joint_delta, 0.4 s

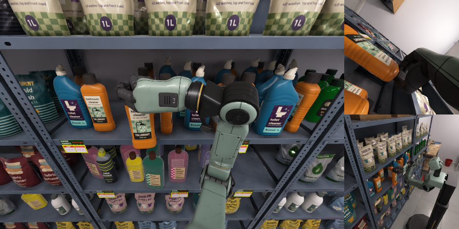R joints 25 59 137 94 -87 -75, 491 96 1378, 84 54 4, -54 84 0, 37, tips 20 28 148, 31 84 150, 9 84 150, -13 52 68. Torso joints 509. Base. Head 0 31. Camera 120 0 1512, 85 0 -52, 0 -100 0

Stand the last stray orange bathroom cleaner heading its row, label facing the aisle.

R440499478428480477486t499527492i498486496m499487496r500500500
